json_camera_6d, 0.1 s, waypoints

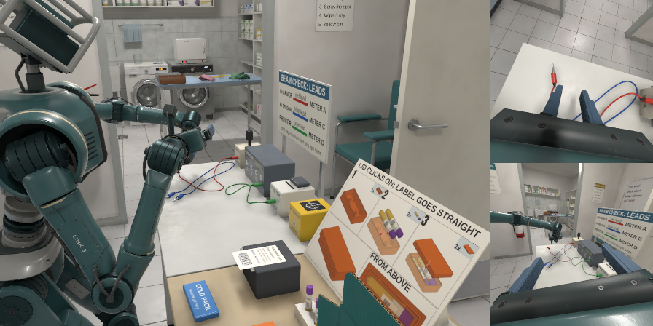R -141 -67 1010, 9 -27 96, 94 -28 -17, 110. L -234 -35 1661, -18 58 79, 94 -13 30, 33. Base. Camera 611, -1 -94 -33
{"right": {"position": [-0.141, -0.067, 1.010], "rotation": [-0.318, -0.920, -0.228, 0.944, -0.285, -0.165], "gripper": 0.110}, "left": {"position": [-0.234, -0.035, 1.661], "rotation": [-0.280, -0.801, 0.529, 0.944, -0.129, 0.304], "gripper": 0.033}, "base": [0.000, 0.000, 0.000]}

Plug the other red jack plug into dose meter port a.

{"right": {"position": [-0.141, -0.067, 1.010], "rotation": [-0.318, -0.920, -0.228, 0.944, -0.285, -0.165], "gripper": 0.110}, "left": {"position": [-0.257, -0.019, 1.660], "rotation": [-0.454, -0.769, 0.450, 0.836, -0.193, 0.513], "gripper": 0.033}, "base": [0.000, -0.001, 0.000]}
